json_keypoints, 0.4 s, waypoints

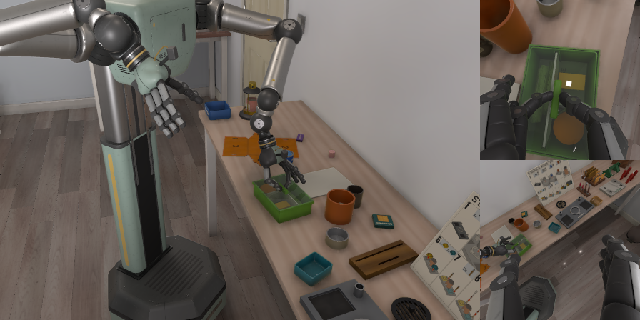R 459 -377 495, 65 20 -73, 24 -97 -5, 126, tips 0 -75 145, 23 74 147, 0 74 147, -23 74 147. L 538 32 76, 46 -18 -87, -52 -85 -10, 5, tips 0 6 142, 23 -78 145, 0 -16 146, -23 -77 145. Base. Camera 1017 -1110 903, -42 75 -51, 87 50 1
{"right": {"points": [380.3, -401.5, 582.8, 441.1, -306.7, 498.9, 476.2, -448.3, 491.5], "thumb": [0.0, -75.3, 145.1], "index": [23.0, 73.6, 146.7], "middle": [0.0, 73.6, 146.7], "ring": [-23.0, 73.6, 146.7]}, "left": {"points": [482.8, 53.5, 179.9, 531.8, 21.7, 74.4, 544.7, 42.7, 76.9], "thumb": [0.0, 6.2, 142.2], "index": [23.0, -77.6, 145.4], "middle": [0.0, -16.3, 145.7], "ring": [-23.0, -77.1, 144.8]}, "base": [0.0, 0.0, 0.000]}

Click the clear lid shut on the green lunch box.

{"right": {"points": [384.7, -401.4, 581.9, 445.3, -306.7, 497.7, 480.5, -448.3, 490.4]}, "left": {"points": [485.3, 54.9, 187.3, 534.0, 26.1, 81.0, 544.5, 43.0, 83.1], "thumb": [0.0, -15.9, 129.4], "index": [23.0, -77.5, 145.4], "middle": [0.0, 24.4, 122.0], "ring": [-23.0, -77.4, 145.2]}}
